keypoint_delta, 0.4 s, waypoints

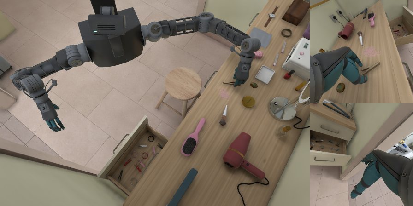R -511 987 349, 0 100 0, 34 0 -94, 96, tips 15 -12 123, 21 106 124, 4 106 125, -13 107 122. L 446 1050 591, 0 100 0, 13 0 99, 22, tips 15 -21 124, 15 -72 126, 6 -44 75, -10 -40 66. Base. Camera 1489, -2 92 40, 100 2 0

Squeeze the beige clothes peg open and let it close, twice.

R500500500 L500518499500499495501499504t500500500i500500500m500500500r500500500 B500500500
